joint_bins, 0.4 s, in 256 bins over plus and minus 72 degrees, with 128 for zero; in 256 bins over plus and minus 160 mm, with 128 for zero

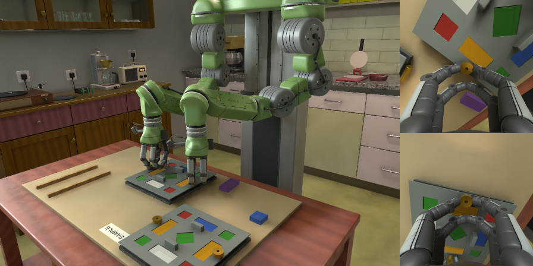R joints -10 -20 67 65 59 -146 -126, 463 -129 47, 0 0 -100, -97 -26 0, 16, tips 19 -16 146, 18 16 146, -18 5 141, -18 -5 141. L joints -20 -25 84 45 48 -131 106, 457 62 47, 0 0 -100, -78 -62 0, 16, tips 19 16 146, 18 -16 146, -18 -5 141, -18 5 141. Torso joints 655. Base. Camera 1101 661 480, -71 -64 -30, -66 75 -3

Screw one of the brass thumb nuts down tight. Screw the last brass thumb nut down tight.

129 128 139 112 120 138 187 1 128 131 125 128 125 125 128 126 127 128 130 127 129 138 115 134 133 120 50 1 128 125 125 128 130 126 128 131 126 128 125 127 128 128 128 128
